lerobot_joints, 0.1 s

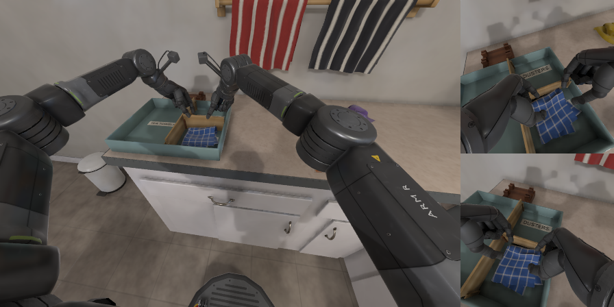R joints 98 -11 -81 34 84 -63 59, 628 170 120, -18 49 -85, 98 0 -21, 19, tips 15 23 125, 15 70 126, 6 44 74, -10 40 66, -21 39 60. L joints 104 42 -95 61 108 -66 28, 629 254 120, -19 -44 -88, -98 0 21, 19, tips 15 -23 124, 15 -70 126, 7 -44 74, -10 -40 66, -21 -39 59. Torso joints 302. Base. Head 8 42. Camera 93 14 431, 71 10 -69, 14 -99 0
{"right_j1.pos": 98.3, "right_j2.pos": -11.2, "right_j3.pos": -81.0, "right_j4.pos": 34.3, "right_j5.pos": 84.1, "right_j6.pos": -63.3, "right_j7.pos": 58.9, "right_grip.pos": 20, "right_thumb_x.pos": 15.1, "right_thumb_y.pos": 23.0, "right_thumb_z.pos": 124.6, "right_index_x.pos": 15.0, "right_index_y.pos": 70.1, "right_index_z.pos": 125.6, "right_middle_x.pos": 5.8, "right_middle_y.pos": 43.9, "right_middle_z.pos": 74.5, "right_ring_x.pos": -9.8, "right_ring_y.pos": 40.1, "right_ring_z.pos": 65.8, "right_little_x.pos": -21.0, "right_little_y.pos": 39.2, "right_little_z.pos": 59.8, "left_j1.pos": 104.2, "left_j2.pos": 42.3, "left_j3.pos": -94.7, "left_j4.pos": 61.3, "left_j5.pos": 108.1, "left_j6.pos": -65.5, "left_j7.pos": 28.1, "left_grip.pos": 20, "left_thumb_x.pos": 15.3, "left_thumb_y.pos": -23.1, "left_thumb_z.pos": 124.3, "left_index_x.pos": 15.2, "left_index_y.pos": -70.1, "left_index_z.pos": 125.6, "left_middle_x.pos": 6.5, "left_middle_y.pos": -43.8, "left_middle_z.pos": 73.8, "left_ring_x.pos": -9.7, "left_ring_y.pos": -40.1, "left_ring_z.pos": 66.0, "left_little_x.pos": -21.3, "left_little_y.pos": -38.8, "left_little_z.pos": 59.4, "t1.pos": 301.7, "forward.pos": 0.0, "left.pos": 0.0, "turn_left.pos": 0.0, "pan.pos": 8.0, "tilt.pos": 41.9}

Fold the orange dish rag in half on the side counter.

{"right_j1.pos": 98.6, "right_j2.pos": -11.1, "right_j3.pos": -81.7, "right_j4.pos": 34.6, "right_j5.pos": 84.8, "right_j6.pos": -63.1, "right_j7.pos": 59.1, "right_grip.pos": 20, "right_thumb_x.pos": 15.2, "right_thumb_y.pos": 22.8, "right_thumb_z.pos": 124.6, "right_index_x.pos": 15.1, "right_index_y.pos": 70.5, "right_index_z.pos": 125.6, "right_middle_x.pos": 6.2, "right_middle_y.pos": 43.5, "right_middle_z.pos": 73.7, "right_ring_x.pos": -9.8, "right_ring_y.pos": 40.0, "right_ring_z.pos": 65.7, "right_little_x.pos": -21.2, "right_little_y.pos": 39.3, "right_little_z.pos": 59.6, "left_j1.pos": 104.3, "left_j2.pos": 42.2, "left_j3.pos": -94.6, "left_j4.pos": 61.1, "left_j5.pos": 108.1, "left_j6.pos": -65.7, "left_j7.pos": 28.1, "left_grip.pos": 19, "left_thumb_x.pos": 15.5, "left_thumb_y.pos": -22.9, "left_thumb_z.pos": 124.5, "left_index_x.pos": 15.0, "left_index_y.pos": -70.4, "left_index_z.pos": 125.6, "left_middle_x.pos": 6.4, "left_middle_y.pos": -43.8, "left_middle_z.pos": 73.2, "left_ring_x.pos": -9.8, "left_ring_y.pos": -40.2, "left_ring_z.pos": 65.9, "left_little_x.pos": -21.0, "left_little_y.pos": -38.8, "left_little_z.pos": 59.2, "t1.pos": 301.8, "forward.pos": 0.0, "left.pos": 0.1, "turn_left.pos": 0.0, "pan.pos": 8.0, "tilt.pos": 41.9}
